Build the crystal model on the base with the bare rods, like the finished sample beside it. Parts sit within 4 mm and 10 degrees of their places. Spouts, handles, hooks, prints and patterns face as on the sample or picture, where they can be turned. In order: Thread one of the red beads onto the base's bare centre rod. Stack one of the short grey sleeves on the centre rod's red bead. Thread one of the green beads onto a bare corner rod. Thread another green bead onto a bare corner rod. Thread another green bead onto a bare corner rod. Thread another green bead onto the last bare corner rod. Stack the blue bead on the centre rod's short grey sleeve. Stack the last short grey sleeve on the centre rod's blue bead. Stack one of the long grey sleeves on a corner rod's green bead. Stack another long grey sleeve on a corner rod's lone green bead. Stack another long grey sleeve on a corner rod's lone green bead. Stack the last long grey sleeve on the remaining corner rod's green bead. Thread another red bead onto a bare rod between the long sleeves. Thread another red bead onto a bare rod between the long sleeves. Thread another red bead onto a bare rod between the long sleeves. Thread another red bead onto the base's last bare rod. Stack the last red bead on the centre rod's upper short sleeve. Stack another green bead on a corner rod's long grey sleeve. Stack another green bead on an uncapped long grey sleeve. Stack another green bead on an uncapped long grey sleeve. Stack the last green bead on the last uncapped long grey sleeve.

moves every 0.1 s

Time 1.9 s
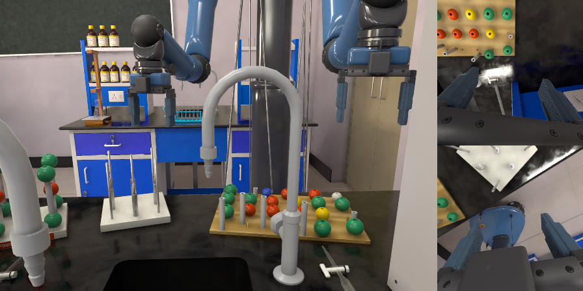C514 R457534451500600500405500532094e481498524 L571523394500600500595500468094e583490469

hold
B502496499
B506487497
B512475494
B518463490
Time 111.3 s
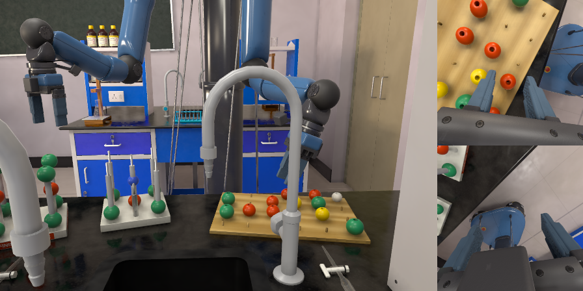C514 R385534460500600500413500550094e422498527 L542568437463593493483501599045e529501512

L501508499
L501517499
L501520500
L501519500500500500480
L500513500
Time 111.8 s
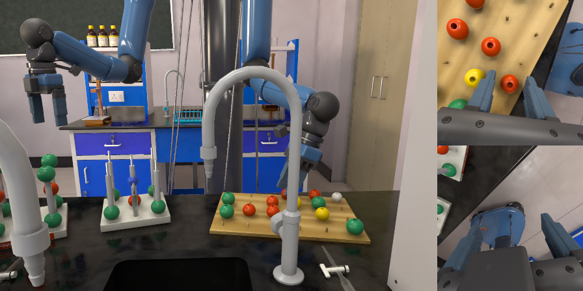C514 R385534460500600500413500550094e422498527 L543575437463593493483500599045e530502510

L500506500
L500502500
hold
hold
L500501500501500500494
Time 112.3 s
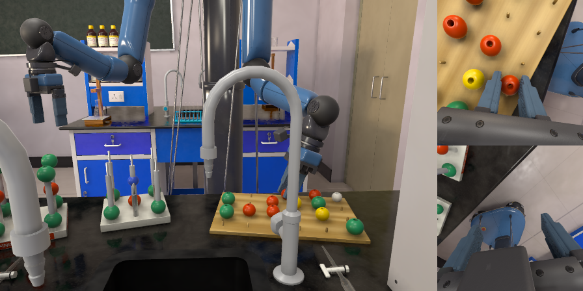C514 R385534460500600500413500550094e422498527 L543578437463593493483501599029e530502510

hold
hold
hold
L500494501
L499487501
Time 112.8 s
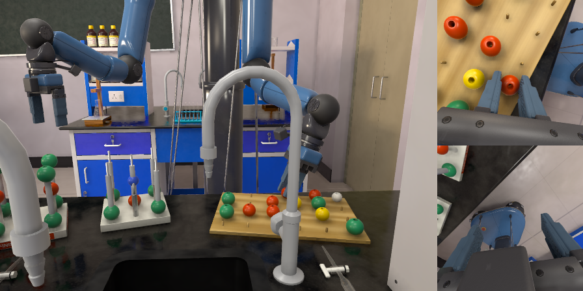C514 R385534460500600500413500550094e422498527 L543576437463593494483500599029e530502510

L494482499
L486478498
L473477496
L461479495
L454483494
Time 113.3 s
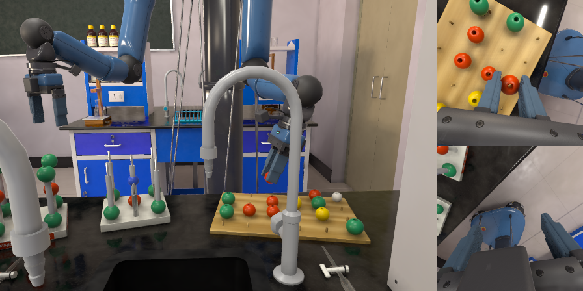C514 R385534460500600500413500550094e422498527 L529565435464593494483500599029e530501515

L451485493
L449487493
L449489493
L449490492
L449491492
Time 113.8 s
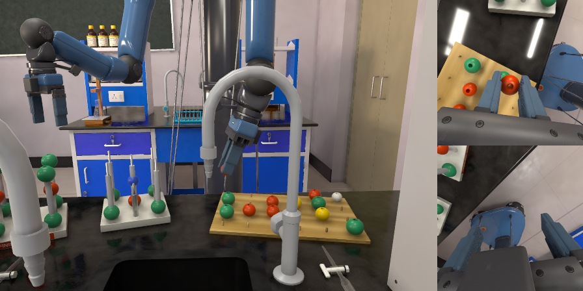C514 R385534460500600500413500550094e422498527 L501559431464593494483500599029e534501515

L449492492
L448492493
L448493492
L449494492
L452494493
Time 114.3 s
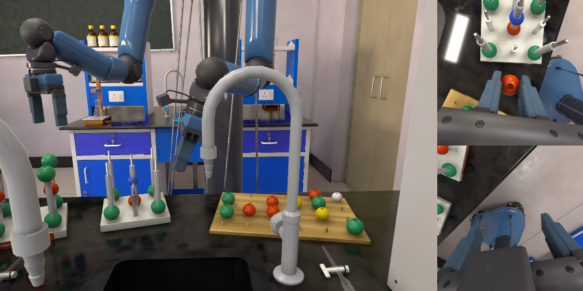C514 R385534460500600500413500550094e422498527 L473555427463593494483500599029e532502503

L457495494
L468496495
L480497497
L491499499
hold
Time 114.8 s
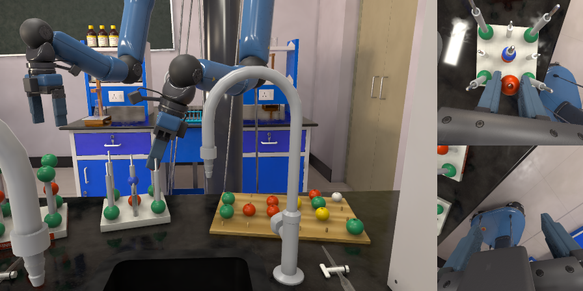C514 R385534460500600500413500550094e422498527 L461554425463593494483500599029e526501496

hold
hold
hold
L500503499
L501507499
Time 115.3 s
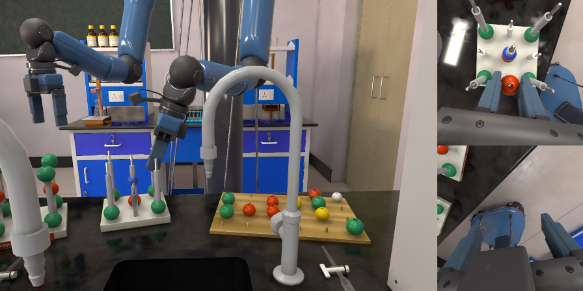C514 R385534460500600500413500550094e422498527 L461555425463593494483500599029e526501496

L501508500
L500509501
L500511501
L500513500
L500512500
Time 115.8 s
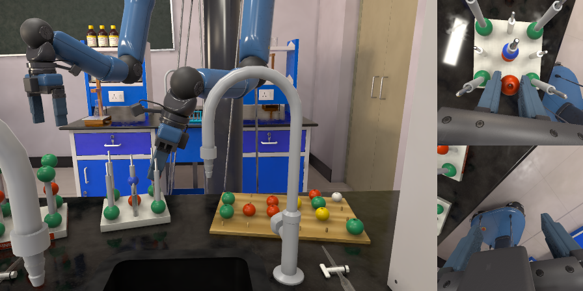C514 R385534460500600500413500550094e422498527 L461561425463593494483500599029e526501496

L500508500499500500510
L500504500
hold
hold
hold
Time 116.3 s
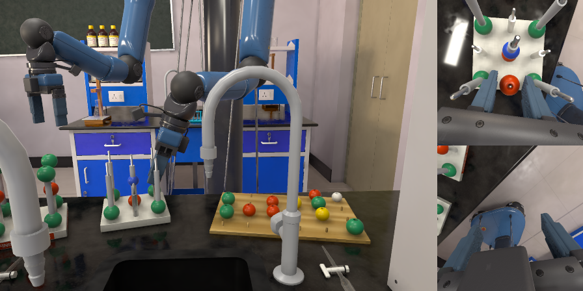C514 R385534460500600500413500550094e422498527 L461563425463593493483500599039e526501496

hold
L500493500
L501484500
L503471500
L506462499
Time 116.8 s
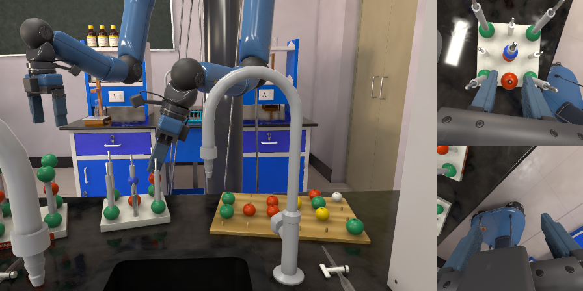C514 R385534460500600500413500550094e422498527 L462553425463593493483501599039e527501496

L512463498501499499500
L520471496501499499506
L529484494500498499500
L536498493500498498500
L542511492501498498500
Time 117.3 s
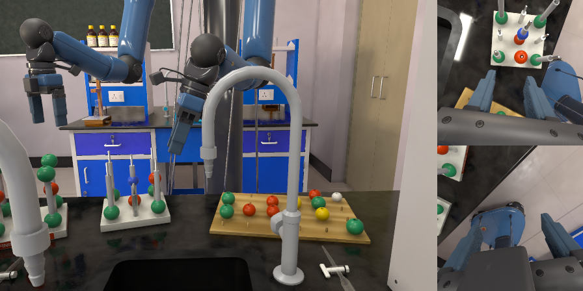C514 R385534460500600500413500550094e422498527 L477544422465593493480500598045e529501498

L545520490501497498500
L545527491500496498500
L544530492500497498500
L543530491500497498500
L542530491500497498500
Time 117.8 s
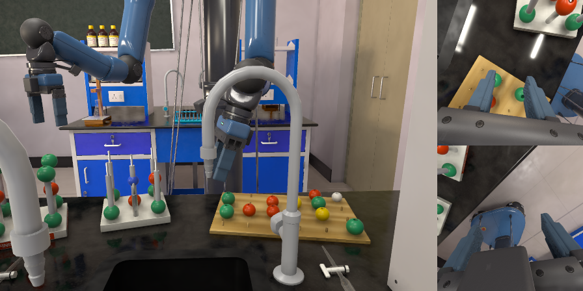C514 R385534460500600500413500550094e422498527 L501559417468594492474500597045e532502501

L540528492500497498500
L537523492500497498500
L528515494
L518508496
L509504499500499499500
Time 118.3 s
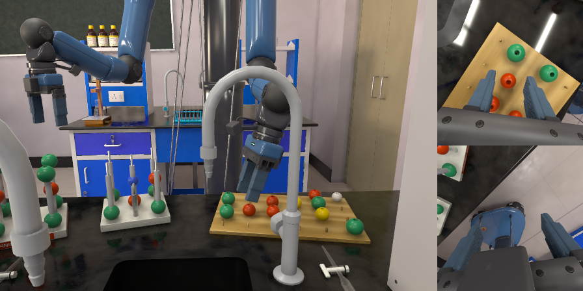C514 R385534460500600500413500550094e422498527 L516568414470595491471500596045e533502499

hold
L500499501500500499500
L499499500
L500501500
L500509500
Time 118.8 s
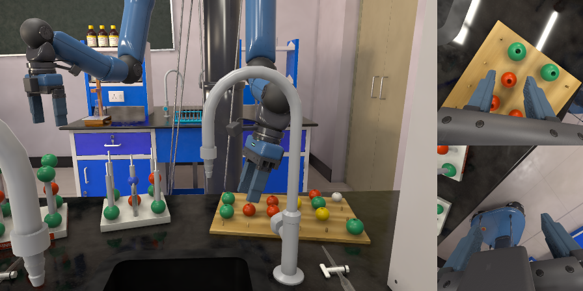C514 R385534460500600500413500550094e422498527 L516569414471595491471500596045e533502499

L500516501
L500519501
L501519500500500500480
L501513500
L500506500
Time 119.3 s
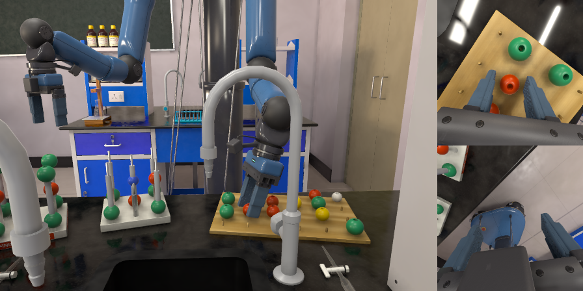C514 R385534460500600500413500550094e422498527 L517578414471595491471500596044e533501497

hold
L500500500
hold
hold
L500500500500500500495
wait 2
L500493500
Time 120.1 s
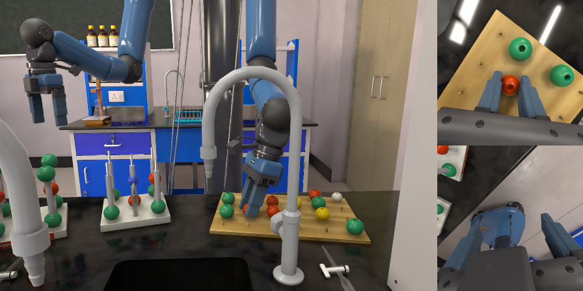C514 R385534460500600500413500550094e422498527 L517578414471595491471500596028e533501497

L499485500
L496473500
L492462500
L483457499
L474458499
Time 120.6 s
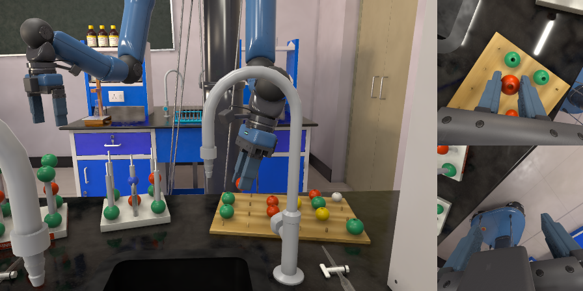C514 R385534460500600500413500550094e422498527 L513562414471595491470500596028e532502499

L466461498
L461466497
L457471497
L454474496
L453479496
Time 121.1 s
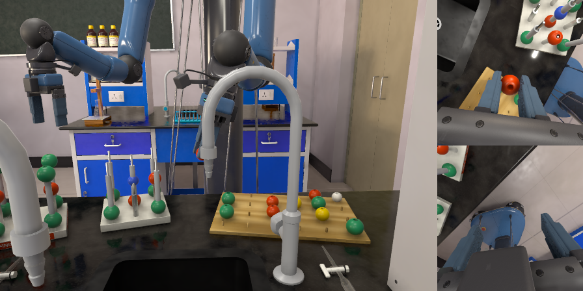C514 R385534460500600500413500550094e422498527 L488543412471595491471500596028e529501494

L451484496
L450490497
L450496497
L452505497
L456514496
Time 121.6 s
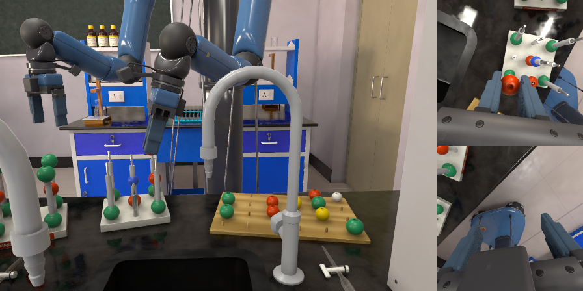C514 R385534460500600500413500550094e422498527 L461541410471595491471500596028e520498484

L467523497
L479529498
L490525499
L497517500
L500509501
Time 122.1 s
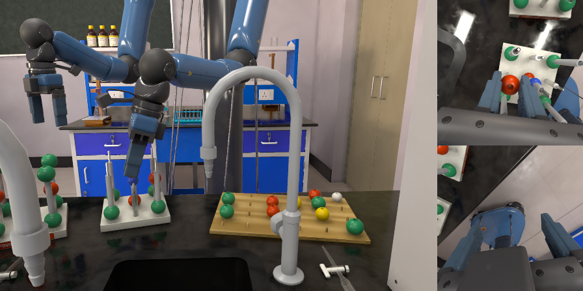C514 R385534460500600500413500550094e422498527 L452553409471595491471500596028e515496480

hold
L501500500
hold
hold
L501504500
L501508500
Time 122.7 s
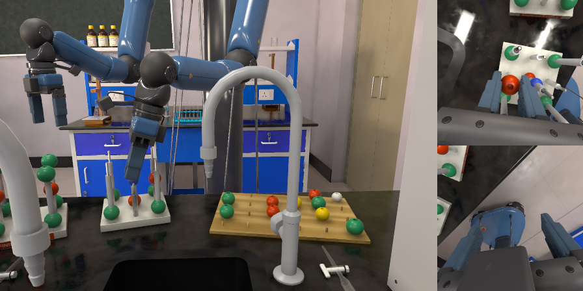C514 R385534460500600500413500550094e422498527 L453555409471595491471500596028e515497480

L500509500
L500508500
L500510500
L500513500
L500512500
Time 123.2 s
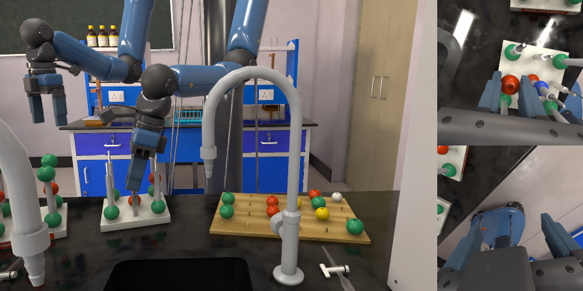C514 R385534460500600500413500550094e422498527 L453561409471595491471500596028e515496480

L500508500500500500510
L500504500
hold
hold
hold
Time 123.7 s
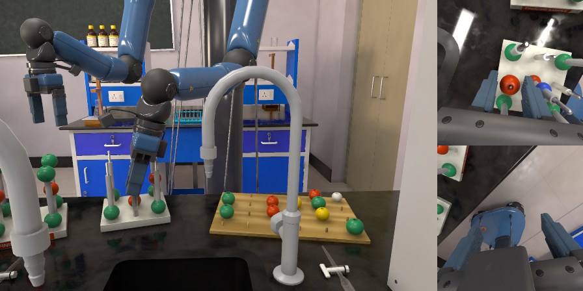C514 R385534460500600500413500550094e422498527 L453563409471595491471500596038e515496480

hold
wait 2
L501492501
L501483501
L504470500
L509460500
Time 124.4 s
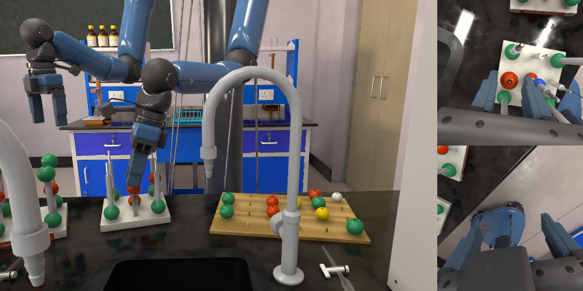C514 R385534460500600500413500550094e422498527 L453558409471595491471500596038e516497481

L518461501500499500500
L528469502500498500506
L540482502500498500500
L549494501500498500500
L553506501500498500500
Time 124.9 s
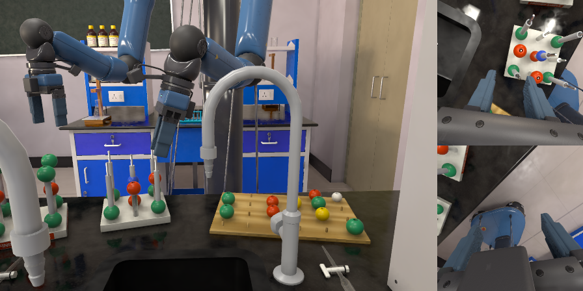C514 R385534460500600500413500550094e422498527 L471542410471595490468500595044e523499487

L553514502500497500500
L552519502
L550521502500498499500
L549524502500497499500
L549525502500497500500
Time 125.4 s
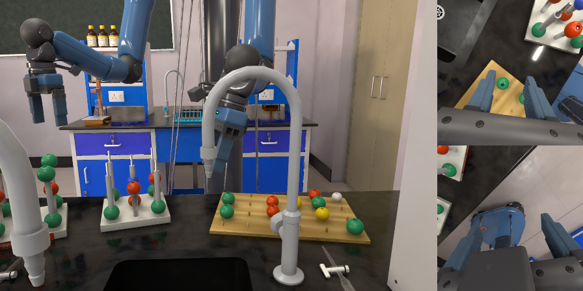C514 R385534460500600500413500550094e422498527 L499552411471595488463500593044e531501496

L548526502500498500500
L548526501500498499500
L546526502500497499500
L541523502
L530517501500499499500
